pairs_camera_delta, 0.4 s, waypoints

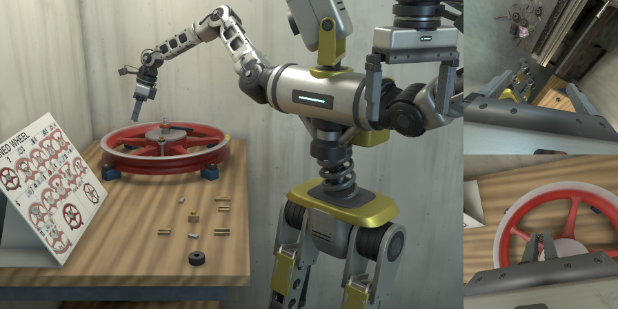R -333 -132 1741, -33 90 28, -8 -32 94, 12. L 266 -69 763, 1 95 33, -96 10 -27, 110. Base. Camera 616, -1 -95 -32

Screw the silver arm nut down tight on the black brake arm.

R: position x=+80 y=-47 z=+72 rotation rx=+0.2 ry=+4.2 rz=+1.4 grip=-12 | L: position x=+0 y=+0 z=+0 | base forward=+0 left=+0 turn_left=+0.0
